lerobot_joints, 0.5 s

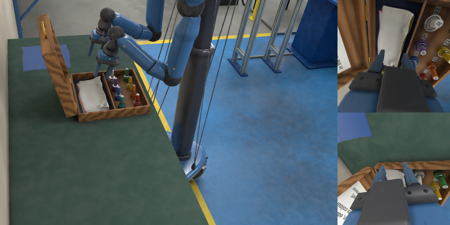R joints -15 -9 134 -5 -109 104, 399 -151 130, 29 -2 -96, -96 3 -29, 50. L joints -34 -1 126 -10 -110 -63, 406 39 130, 30 -1 -96, -95 3 -30, 50. Torso joints 740. Base. Camera 723 1498 1162, -33 -69 -64, -93 35 11
{"right_j1.pos": -14.7, "right_j2.pos": -8.5, "right_j3.pos": 133.9, "right_j4.pos": -5.3, "right_j5.pos": -109.3, "right_j6.pos": 104.1, "right_grip.pos": 53, "left_j1.pos": -33.9, "left_j2.pos": -0.7, "left_j3.pos": 125.9, "left_j4.pos": -9.6, "left_j5.pos": -110.2, "left_j6.pos": -62.5, "left_grip.pos": 53, "t1.pos": 739.7, "forward.pos": 0.0, "left.pos": 0.0, "turn_left.pos": 0.0}

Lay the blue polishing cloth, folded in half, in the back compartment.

{"right_j1.pos": -14.9, "right_j2.pos": -8.5, "right_j3.pos": 133.9, "right_j4.pos": -5.3, "right_j5.pos": -109.4, "right_j6.pos": 104.2, "right_grip.pos": 53, "left_j1.pos": -33.8, "left_j2.pos": -0.8, "left_j3.pos": 126.0, "left_j4.pos": -9.5, "left_j5.pos": -110.1, "left_j6.pos": -62.6, "left_grip.pos": 53, "t1.pos": 739.7, "forward.pos": 3.3, "left.pos": -127.7, "turn_left.pos": 0.1}
